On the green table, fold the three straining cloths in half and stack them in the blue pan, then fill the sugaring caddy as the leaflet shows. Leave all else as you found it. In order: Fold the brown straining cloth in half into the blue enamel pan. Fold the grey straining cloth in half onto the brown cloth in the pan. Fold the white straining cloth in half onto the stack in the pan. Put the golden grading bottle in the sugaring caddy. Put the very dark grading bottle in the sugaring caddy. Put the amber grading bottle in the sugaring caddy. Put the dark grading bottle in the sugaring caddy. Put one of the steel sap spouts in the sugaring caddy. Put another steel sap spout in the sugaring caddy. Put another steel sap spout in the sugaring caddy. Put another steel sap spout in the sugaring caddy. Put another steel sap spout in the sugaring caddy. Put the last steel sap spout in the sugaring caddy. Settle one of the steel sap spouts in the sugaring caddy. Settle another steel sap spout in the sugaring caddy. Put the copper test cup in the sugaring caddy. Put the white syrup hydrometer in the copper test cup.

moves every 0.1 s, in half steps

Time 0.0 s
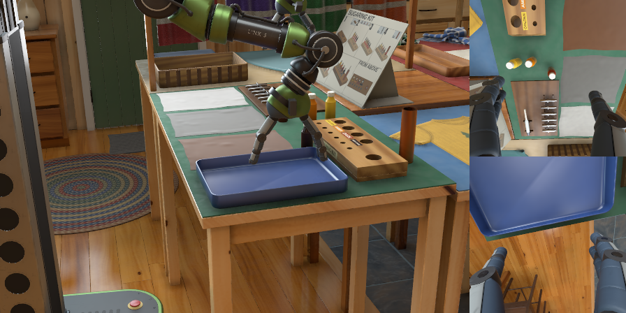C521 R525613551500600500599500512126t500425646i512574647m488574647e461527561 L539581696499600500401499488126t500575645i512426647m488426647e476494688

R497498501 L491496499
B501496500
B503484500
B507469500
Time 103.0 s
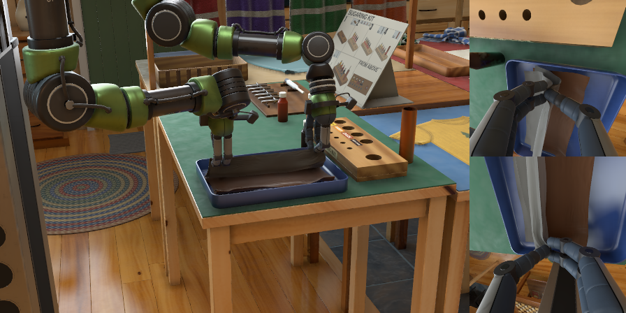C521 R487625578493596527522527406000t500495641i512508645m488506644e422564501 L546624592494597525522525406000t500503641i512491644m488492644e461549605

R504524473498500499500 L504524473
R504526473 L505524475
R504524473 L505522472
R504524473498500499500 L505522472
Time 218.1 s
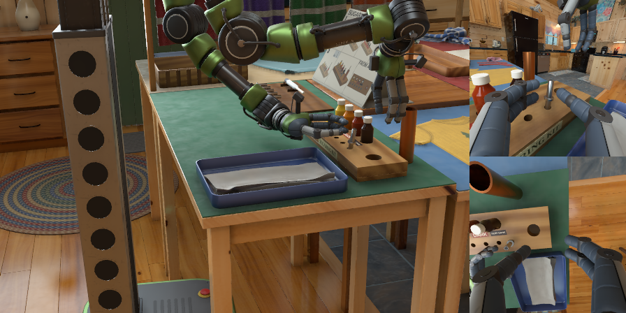C521 R584601584500600500523500403053t500465645i512534647m488534646e502554576 L563621615589499455455504411026t500522645i512479646m488479647e463562683

L474472541504494512500
L459456569506490523500
L452446591507488529500
L453452606508484535500
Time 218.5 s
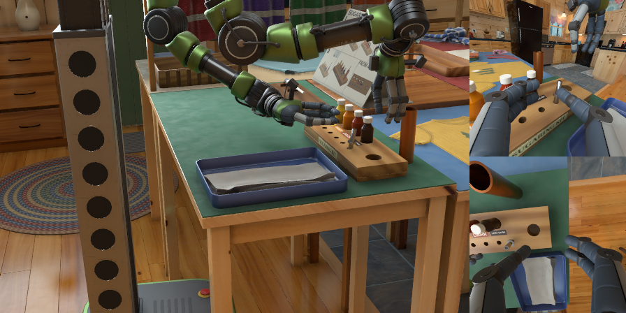C521 R584601584500600500523500403053t500465645i512534647m488534646e502554576 L557615625591511459459501409026t500522645i512479646m488479647e448564690

L459464613507482539500
L467478611508482542500
L471486609508482542500
L472490607509482543500
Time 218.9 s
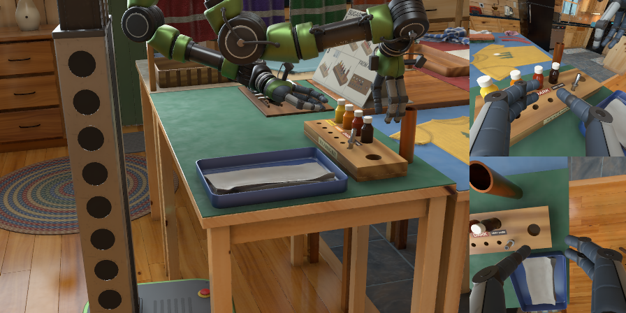C521 R584601584500600500523500403053t500465645i512534647m488534646e502554576 L553612642589532468467497406026t500522645i512479646m488479647e432563694

L472492607509482543500
L473492606509480543500
L473494606509480543500
L473494606509480543500
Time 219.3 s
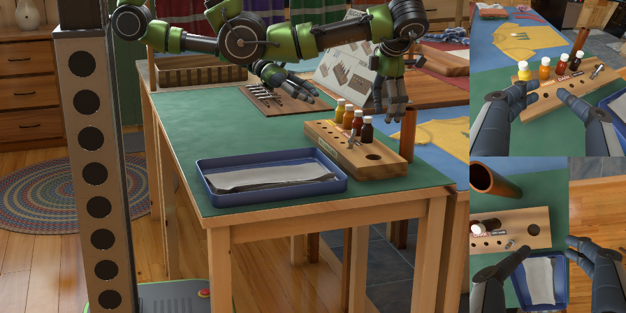C521 R584601584500600500523500403053t500465645i512534647m488534646e502554576 L549611658582553478477496403026t500522645i512479646m488479647e424561692

L473494606509482543500
L473496606510482546500
L472496607510482546500
L474498608511480544500
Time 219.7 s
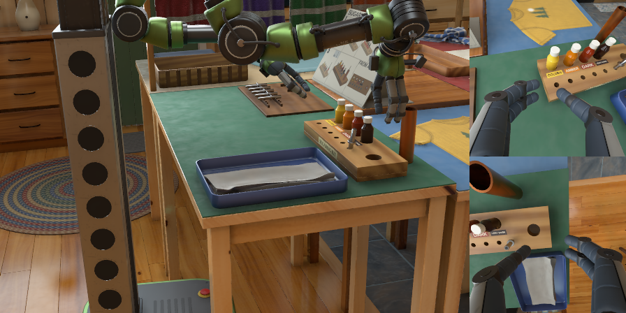C521 R584601584500600500523500403053t500465645i512534647m488534646e502554576 L545611675569572488487496401026t500522645i512479646m488479647e423561687

L474500608511480544500
L477504608509482543500
L477508608509482543500
L477512608509482543500
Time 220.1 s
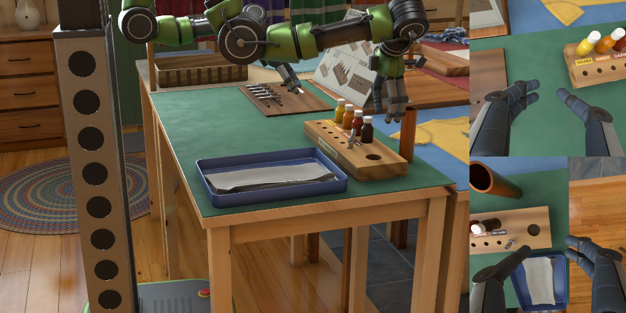C521 R584601584500600500523500403053t500465645i512534647m488534646e502554576 L541612692552586498497500400026t500522645i512479646m488479647e429562685

L475516609511482544500
L475518609510482546500
L475520609510482546500
L474522611510482546500
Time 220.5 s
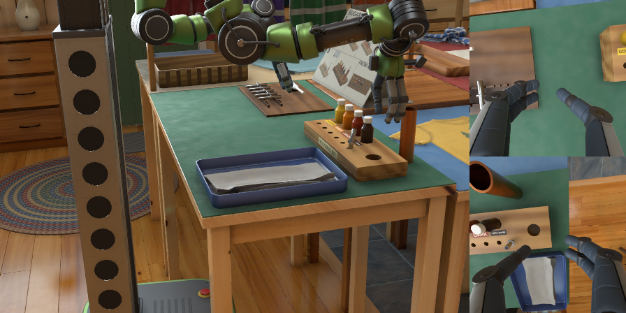C521 R584601584500600500523500403053t500465645i512534647m488534646e502554576 L537616709530595507506505400026t500522645i512479646m488479647e439563686

L474524611511482544500
L474526616509484543500
L474528618509484543500
L470532625509482543500
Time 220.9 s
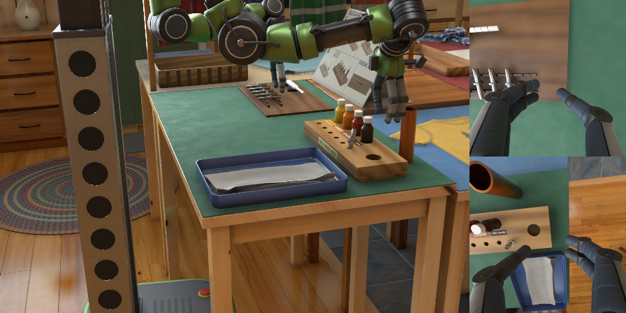C521 R584601584500600500523500403053t500465645i512534647m488534646e502554576 L533620727507599513512512402026t500522645i512479646m488479647e450564692

L467538628509482543500
L469544615509484540500
L474548594509486536500
L481548562508490527500
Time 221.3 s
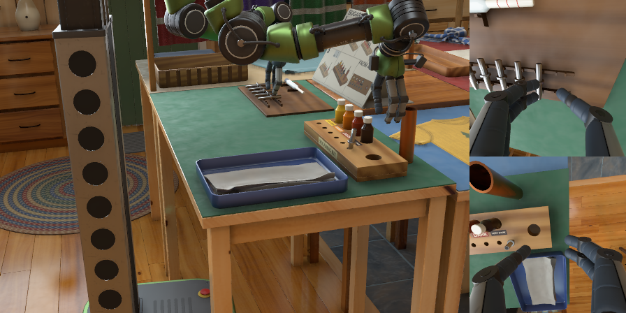C521 R584601585500600500523500403053t500465645i512534647m488534646e502554576 L528627744485597517518520404026t500522645i512479646m488479647e462562701

L487546537505494518500
L490538518503496509500
L493530507
L495520504
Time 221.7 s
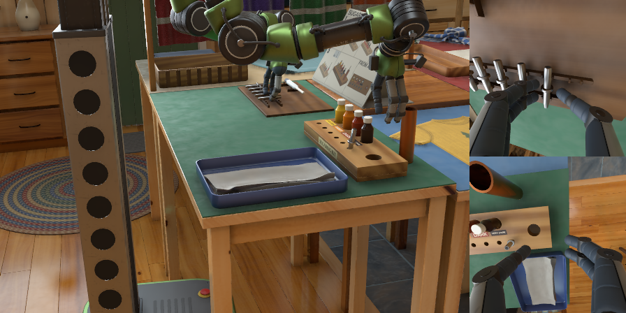C521 R584601584500600500523500403053t500465645i512534647m488534646e502554576 L527633747479596518519522404026t500522645i512479646m488479647e466561704

L497514501
hold
hold
hold
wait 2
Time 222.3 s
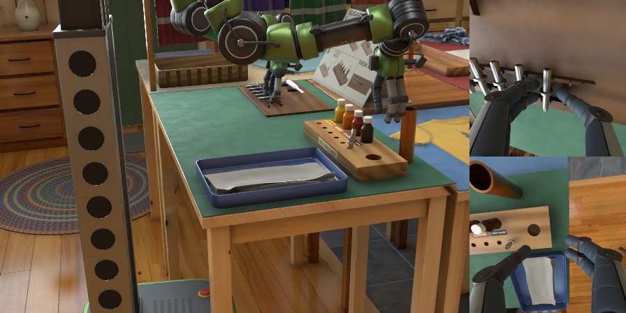C521 R584601584500600500523500403053t500465645i512534647m488534646e502554576 L527635748479596518519523404026t500522645i512479646m488479647e466561704

hold
hold
L498498499
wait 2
Lt500499500m500501500
Lt500494498i500504499m500505499
Lt500499500i500501500m500501500
Lt500494498i500505499m500505498
Lt500500501i500501501m500501500
Lt500497500i500502500m500503500
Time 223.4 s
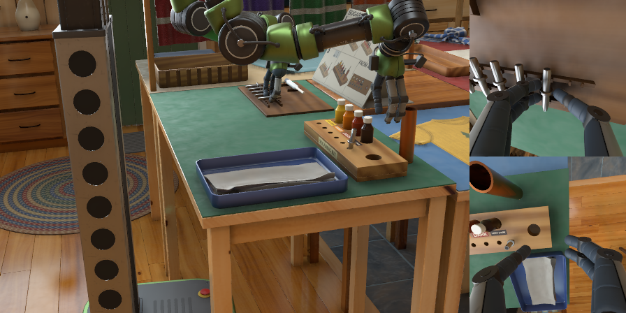C521 R584601584500600500523500403053t500465645i512534647m488534646e502554576 L527635747479596518519523404018t500518644i512482646m488483646e466561704

Lt500492497i500506498m500507498
Lt500488495i500510497m500510497
Lt500491497
hold
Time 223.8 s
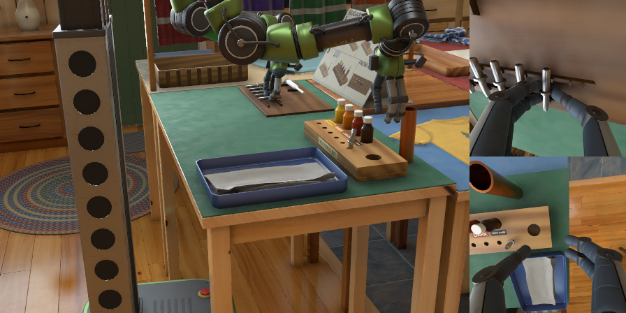C521 R584601584500600500523500403053t500465645i512534647m488534646e502554576 L526635748479596518519523404011t500514643i512484646m488486645e466561704

Lt500492497i500509497m500508498
Lt500491497
Li500509497
Lt500490497i500510497m500509497
Lt500490496
Lt500489496i500511496m500510497
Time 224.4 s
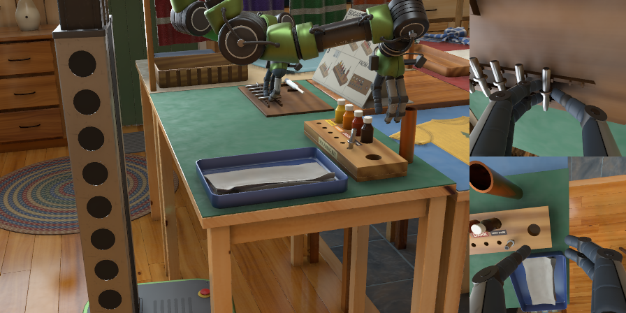C521 R584601584500600500523500403053t500465645i512534647m488534646e502554576 L527635748479596518519523404011t500513644i512485646m488487646e466561704

Li500512496
Lt500488495m500511496
hold
L499488497
L500468493499502497500
L504448481496506488500
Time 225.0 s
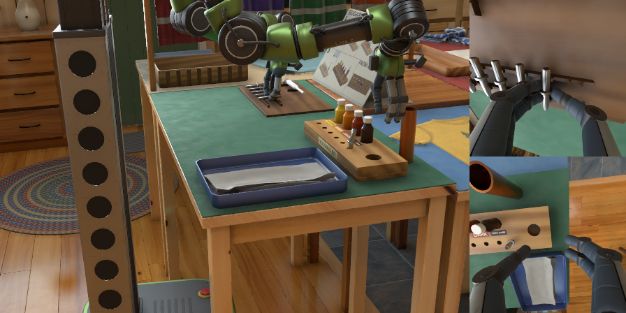C521 R584601584500600500523500403053t500465645i512534647m488534646e502554576 L527633747479596518519522404010t500513644i512485646m488487646e466561704

L505434465494512477500
L506434446492516465500
L510438429491518460500i500515494m500504499
L513446414491520457500t500491497m500505498
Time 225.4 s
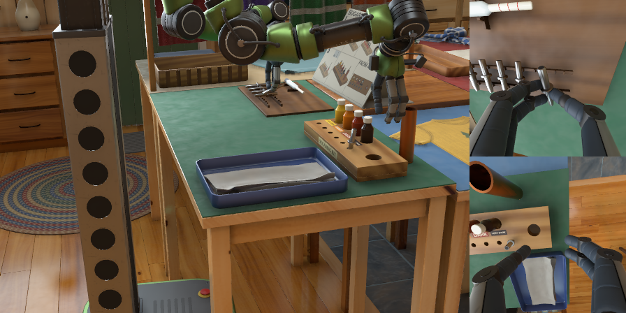C521 R584601584500600500523500403053t500465645i512534647m488534646e502554576 L528624741494599516515517403004t500510643i512484646m488494643e459563698

L518452403491520457500
L521460395491520457500
L523464389490520454500
L525470383489520456500
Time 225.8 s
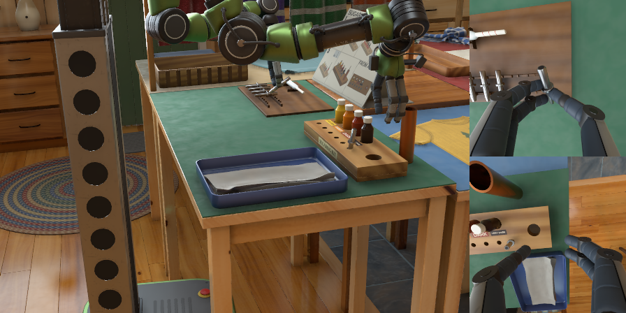C521 R584601584500600500523500403053t500465645i512534647m488534646e502554576 L532617725518598511507510401004t500510643i512485646m488494643e448564690

L527472380489522456500
L527476380489522456500
L526482382490520454500
L527486383490520454500
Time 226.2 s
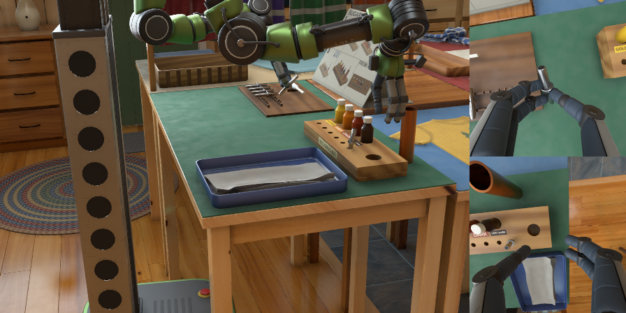C521 R584601584500600500523500403053t500465645i512534647m488534646e502554576 L537613707541591502497504400004t500510643i512485646m488494643e437563685

L526488384490520454500
L526490384489520456500
L529490384489520456500
L529492384489520456500i500516494
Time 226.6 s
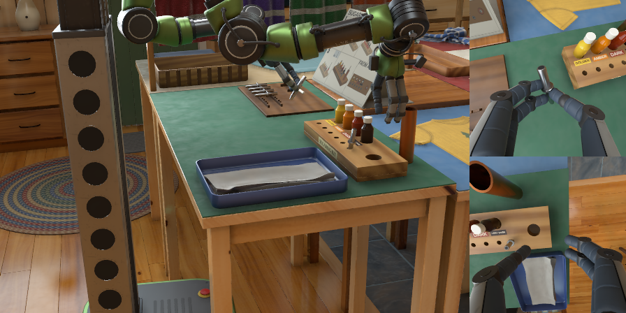C521 R584601584500600500523500403053t500465645i512534647m488534646e502554576 L542611688561579493487500401004t500510643i512485646m488494643e428562684

L530494382490522454500
L531496381490522454500
L532498379490522454500
L535500379489520456500
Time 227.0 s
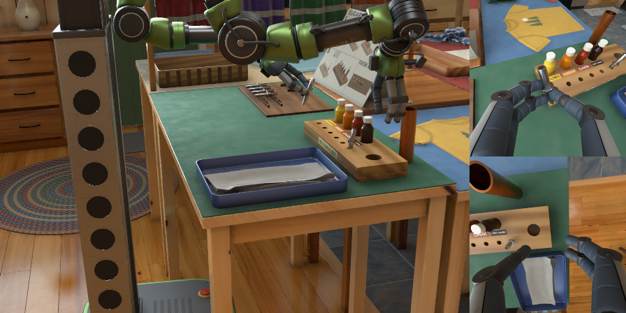C521 R584601584500600500523500403053t500465645i512534647m488534646e502554576 L547610670576562481476500403003t500511643i512485647m488495643e424561688

L535500379489520456500
L539504374491520457500
L542508369491520460500
L548512363492518463500
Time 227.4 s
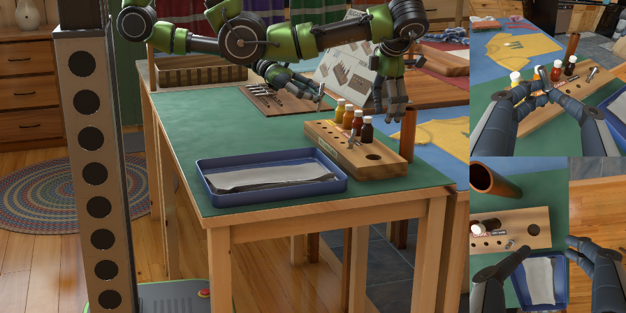C521 R584601584500600500523500403053t500465645i512534647m488534646e502554576 L553610653585545472468501405003t500511643i512485647m488495643e429562692

L552520361492518463500
L551524370492516465500
L546530388494516469500
L536532413495512475500
